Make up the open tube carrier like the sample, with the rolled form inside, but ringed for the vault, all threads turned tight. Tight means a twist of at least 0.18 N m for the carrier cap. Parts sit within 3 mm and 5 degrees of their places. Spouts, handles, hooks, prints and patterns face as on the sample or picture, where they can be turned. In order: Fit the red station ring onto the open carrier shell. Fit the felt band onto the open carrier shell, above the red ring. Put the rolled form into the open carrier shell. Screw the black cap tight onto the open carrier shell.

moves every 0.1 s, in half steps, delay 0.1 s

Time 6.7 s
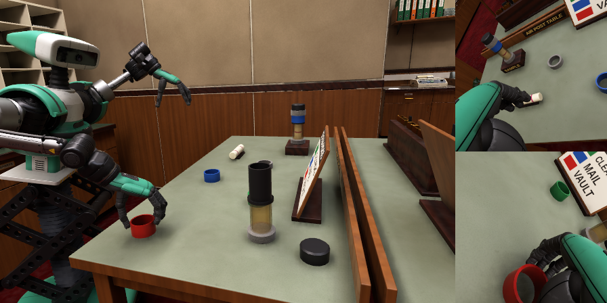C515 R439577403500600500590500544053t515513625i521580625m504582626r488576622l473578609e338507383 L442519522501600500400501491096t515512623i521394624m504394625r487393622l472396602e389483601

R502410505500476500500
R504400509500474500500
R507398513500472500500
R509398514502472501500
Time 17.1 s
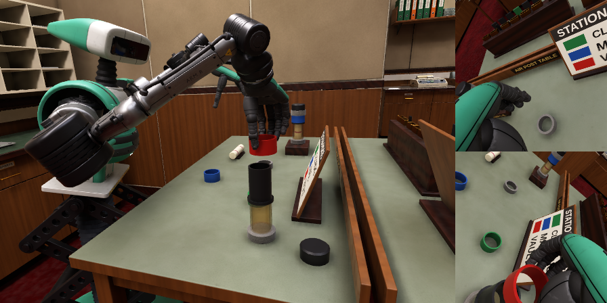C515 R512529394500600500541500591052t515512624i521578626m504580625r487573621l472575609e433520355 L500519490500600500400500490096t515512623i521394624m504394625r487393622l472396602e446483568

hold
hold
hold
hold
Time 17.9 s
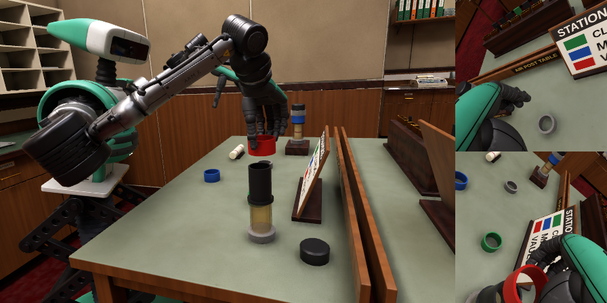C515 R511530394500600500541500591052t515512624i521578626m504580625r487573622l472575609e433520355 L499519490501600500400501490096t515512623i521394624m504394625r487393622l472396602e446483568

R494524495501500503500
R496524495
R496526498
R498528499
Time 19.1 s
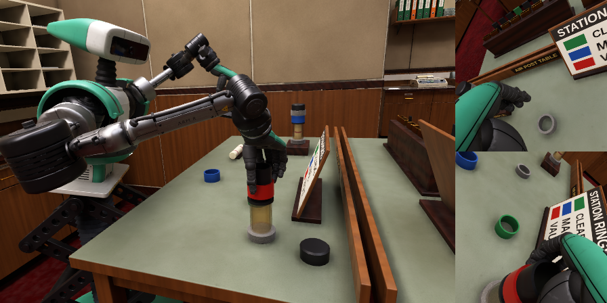C515 R510554393498600501541500591052t515512624i521578626m504580625r487573622l472575609e425521352 L499519490501600500400501490096t515512623i521394624m504394625r487393622l472396602e446483568

hold
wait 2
Lm500501500
Li498500500m500515500r500508501l500501501
Li496500500m500547485r500538496l502520507
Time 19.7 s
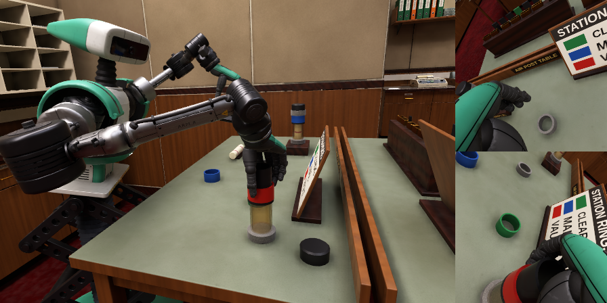C515 R510556393498600501542500591052t515512624i521578626m504580625r487573622l472575609e424521352 L499519490501600500400501490096t515512623i521394624m504395625r487393622l472396602e446483568

Li495500500m501555465r502563471l505552498
Lm502540454r502552450l507562471
Li498500500m502516465r502525452l505540452
Lr501504474l502512464
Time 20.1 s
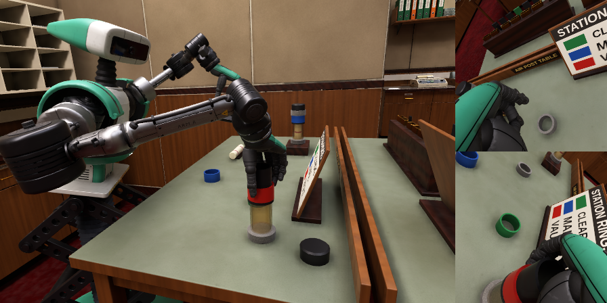C515 R510555393498600501542500591052t515512624i521578626m504580625r487573622l472575609e424521352 L499519490501600500400501490072t515512623i516396624m505454584r489459582l478458588e446483568

Ll500499483
hold
Rt500506500i500496500m500498500 L498500508t500495501i500505501r500500499l500500497
Rt500501500i500499500m500499500r500499500 L498500521502504501500t500489502i500511502
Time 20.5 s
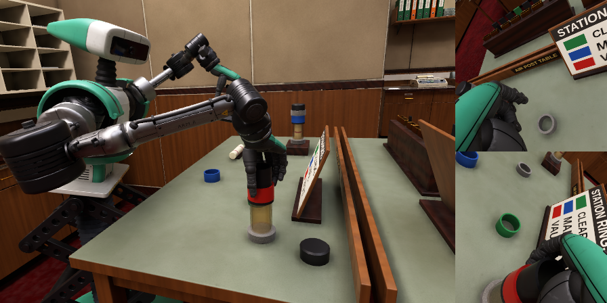C515 R510555393498600501542500591052t515512624i521578626m504580625r487573622l472575609e424521352 L499519490501600500400501490072t515512623i515395624m506456575r490460567l478461561e446483568

R499496502t500499500i500501500m500501500r500501500l500501500 L497502546506508501500t500488501i500512501
Rt500499500i500502500m500502500r500502500l500502500 L493508573509512500500t500487500i500513500
R499488502i500501500m500501500 L493518591512516499500t500490500i500511500
R499476502t500499500i500501500m500501500r500502500l500502500 L492532597513518500500t500489500i500512500e449534572
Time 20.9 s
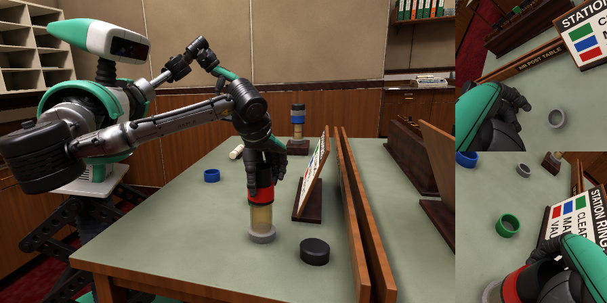C515 R510555393498600501541500591056t515510625i521580626m504582625r487575622l472577609e424521352 L499521502501600505400501497048t515496625i515411625m506456575r490460566l478461560e442486576

R500454500t500494500i500508500m500507500r500510500l500510500 L490550592513518500500t500498500i500501500e445536566
R498428499t500491500i500512500m500511500r500515500l501514499 L491564581514518498500t500490500i500509500m500500498r500499498l501499499
R498420504t500493500m500508500r500515500 L493580571514518498500t499500500i500502500m500501500r500499500l501500500
R501426512 L494590560514518498500t500497500i500504500
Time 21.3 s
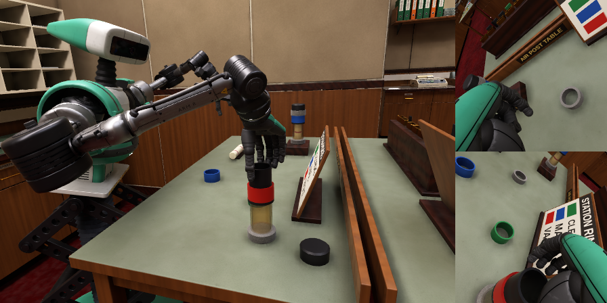C515 R510543393498600501541500591071t515503625i521590626m504590625r487587622l473589609e426521353 L497532521503599515401501511034t515487625i515421626m506456574r490460565l479461559e431495590

R505448530499498502500 L495596549513518498500t500498500m500500501r500500501
R508472554500496500500l500501500 L495598545513516498500t501489499i501513498m500500499r500500499l500500499
R511492578500494500500e538504518 L494596542512516499500t500499500i500501500m500499500r500501500l500499500e466538523
R514498595500492500500l499502499e544506523 L493592539510516498500t500501500e467532519
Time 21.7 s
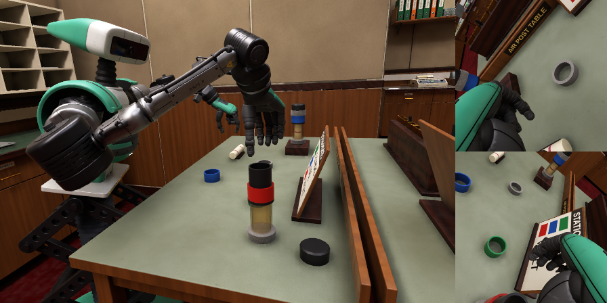C515 R511534402498600500540500592075t515501625i521592626m504591625r487593622l473592608e433522356 L496553532507597524403501523024t515482624i516428625m506457574r490460566l479461559e423506598

R515500605500492500500 L495576531508512497500t499503500l500500501
R515500609500492500500 L497554523505508498500
R516502608501492498500l500501500 L498528512504506500500r500499500
R514506607501492498500 L500510504503502499500
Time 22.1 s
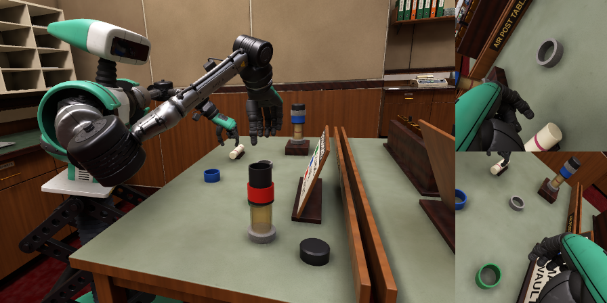C515 R514534424498600500534501594075t515501625i521592626m504591625r487593622l472594607e445524362 L496568539509595529405500531030t515484624i515423626m506456574r490460566l479461560e417512601

R514514607501492498500 L500500500
R515518605501492498500e548506550
R513524604501492498500e547508554
R514530602501492498500e545510557 L500500500
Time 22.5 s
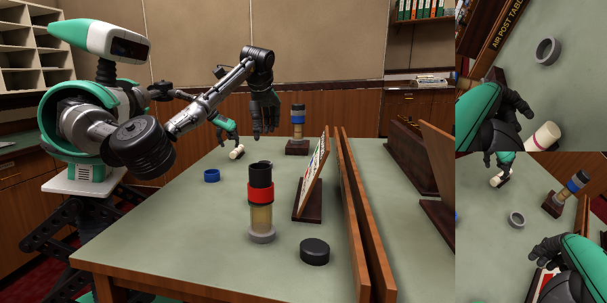C515 R517537447499600500528501596075t515501625i521592626m504591625r487593622l472594608e456526373 L496568539510595529405500532030t515484624i515423626m506456574r490460566l479461560e417512601

R514540600500492500500e540514557
R514542598501492498500e537514560
R513546597501492498500e532516560
R512550594501492498500e528516562
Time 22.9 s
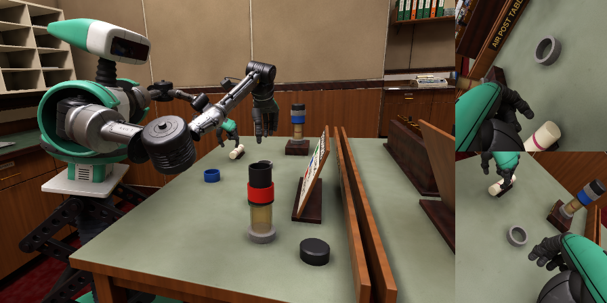C515 R520546468499600499522501598075t515501625i521592626m504591625r487593622l472594608e465528386 L496568539510595529405500532030t515484624i515423626m506456574r490460566l479461560e417512601

R512552594501492498500e526516568
R512552594501492498500e524516571
R512552594501492498500e520514574
R513552592501492498500
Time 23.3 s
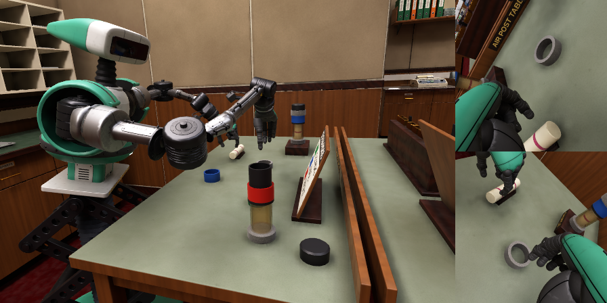C515 R523557489499600499516501599075t515501625i521592626m504591625r487593622l472594608e471531401 L496569539510595529405500532030t515484624i515423626m506456574r490460566l479461560e417512601

R514550591501492498500
R511550587501492498500
R510540573501494498500
R506528548501496498500
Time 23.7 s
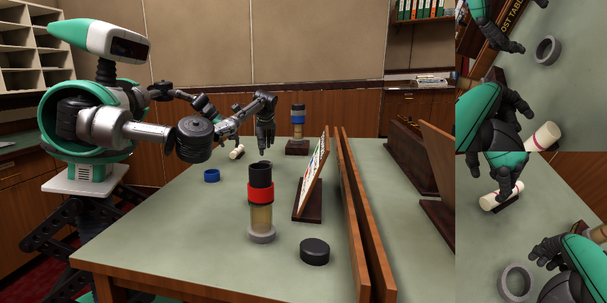C515 R525567508500600499510501600075t515501625i521592626m504591625r487593622l472594608e474534418 L496568539510595529405500532030t515484624i515423626m506456574r490460566l479461560e417512601

R505514525
R502504510
hold
hold
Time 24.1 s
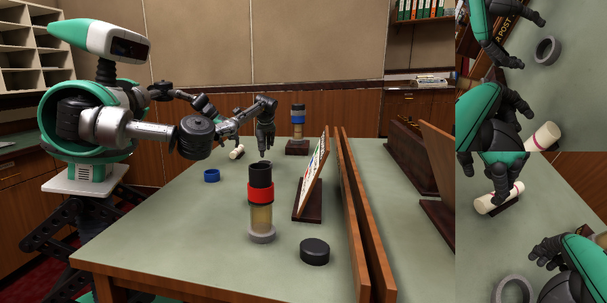C515 R526570513500600500509500600075t515501625i521592626m504591625r487593622l472594608e474534426 L496568539510595529405500532030t515484624i515423626m506456574r490460566l479461560e417512601

hold
R502512496
R503524495
R504540493
R505548496t500502500i500499500m500497500r501497500l500498501
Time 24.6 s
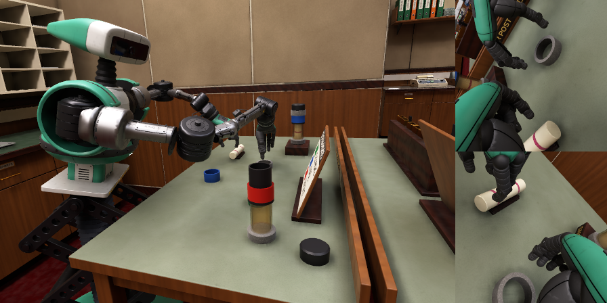C515 R526573513500600500509500600075t515501625i521592626m504591625r487593622l472594608e474536426 L496568539510595529405500532030t515484624i515423626m506456574r490460566l479461560e417512601

R504544497t500508500i500494500m500495500r501495500l500496502
R500532500500498500500t500510500i500490500m500495500r500495500l500496501
R498516499t500504500m500495500r500495500l500496501
Rt500503500i500497500m500495500r500495500l500495500
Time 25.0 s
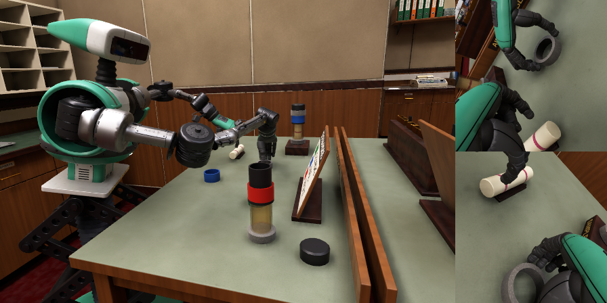C515 R527582512500600500508500600064t515508625i521586626m504587625r488588622l472590609e472539426 L496568539510595529405500532030t515484624i515423626m506456574r490460566l479461560e417512601

Ri500501500m501500500r500494500l500495500
Rt500507500i500500499m501500500
Rt500509500i500498500
R500496500i500496500m500497500l500499500
